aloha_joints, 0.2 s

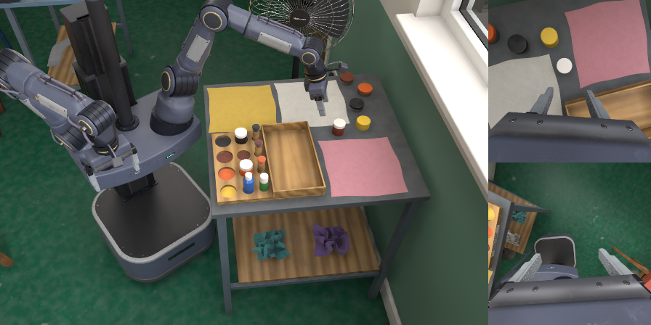R joints -11 7 7 91 -20 88 20, 396 -204 217, 0 0 -100, 0 -100 0, 110. L joints -7 22 -48 79 0 57 3, 474 519 133, 23 18 -96, 64 -76 1, 62. Torso joints 382. Base. Camera 1276 -413 1238, -52 39 -76, 60 80 -1
[-0.115, 0.376, -0.835, 1.372, -0.004, 0.995, 0.050, 0.56, -0.186, 0.123, 0.126, 1.595, -0.347, 1.538, 0.343, 1.00, 0.382, 0.000, 0.000, 0.000]

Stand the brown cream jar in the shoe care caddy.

[0.013, 0.469, -0.811, 1.281, 0.102, 0.990, -0.058, 0.56, -0.186, 0.123, 0.126, 1.597, -0.348, 1.537, 0.343, 1.00, 0.382, 0.000, 0.000, 0.000]
